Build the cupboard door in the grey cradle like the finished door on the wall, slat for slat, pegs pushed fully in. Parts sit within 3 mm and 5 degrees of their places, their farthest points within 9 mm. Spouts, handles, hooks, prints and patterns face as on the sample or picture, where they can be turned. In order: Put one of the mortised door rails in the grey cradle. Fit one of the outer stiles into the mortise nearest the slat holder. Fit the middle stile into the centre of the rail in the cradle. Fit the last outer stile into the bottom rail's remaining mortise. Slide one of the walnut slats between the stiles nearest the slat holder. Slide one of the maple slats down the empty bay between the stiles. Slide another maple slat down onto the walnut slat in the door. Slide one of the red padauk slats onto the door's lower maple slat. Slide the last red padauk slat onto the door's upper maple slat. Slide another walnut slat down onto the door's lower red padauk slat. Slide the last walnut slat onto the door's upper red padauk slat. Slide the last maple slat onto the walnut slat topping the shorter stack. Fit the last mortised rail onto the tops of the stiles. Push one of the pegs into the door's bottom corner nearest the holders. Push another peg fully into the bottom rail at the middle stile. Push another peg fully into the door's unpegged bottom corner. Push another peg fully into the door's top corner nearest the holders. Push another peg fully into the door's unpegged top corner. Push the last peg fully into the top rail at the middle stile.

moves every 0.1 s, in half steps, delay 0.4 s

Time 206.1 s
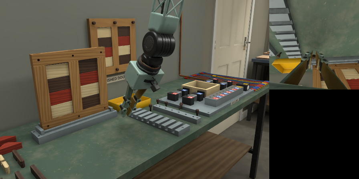C516 R486587479459581542422492438014e554405428

R475512525510496505500
R487508515
R493506510
R498502506
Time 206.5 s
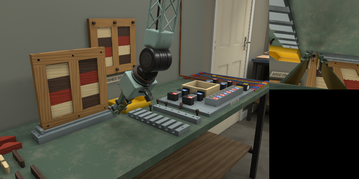C516 R477590487452572551427499432014e545415431

hold
hold
hold
hold
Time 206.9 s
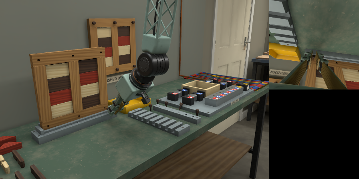C516 R475591489451570551427500431014e544417433

R494502506500502498500
R485502511
R481502517
R485500515
R487500511
R492500504
